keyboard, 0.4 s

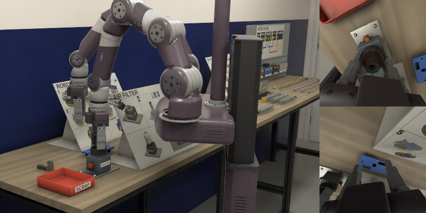R -303 439 1813, 1 100 1, 5 -1 100, 54. L -204 491 1603, -1 100 0, -37 0 93, 53. Base. Camera 595, 1 21 98, 100 -3 0

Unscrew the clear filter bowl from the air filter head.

L> q11 z15
